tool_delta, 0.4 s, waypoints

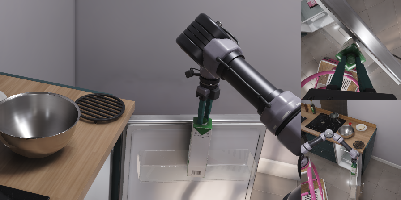R 260 939 1498, 0 100 0, 69 0 73, 26. Camera 1821, 4 50 86, 100 -8 0

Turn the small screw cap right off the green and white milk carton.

R507507501500501467474
